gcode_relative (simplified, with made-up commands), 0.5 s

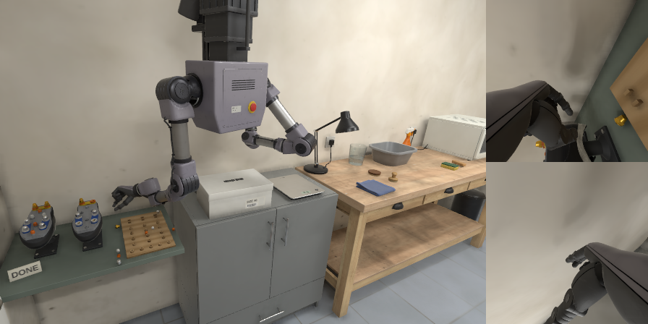R 237 -423 567, 2 -73 68, 82 40 41, 96, tips 15 -12 123, 26 105 124, 5 106 125, -16 106 122, -40 102 103. L 438 337 122, 18 75 -64, -98 9 -17, 13, tips 15 -27 124, 22 -66 126, 5 -44 74, -11 -40 66, -27 -38 59. Base. Camera -842 777 813, 65 -68 -34, -71 -70 3

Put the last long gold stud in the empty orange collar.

T2 G91 G1 X0.2 Y0.5 Z-43.1 A-3.2 B0.8 C0.7 S12.3
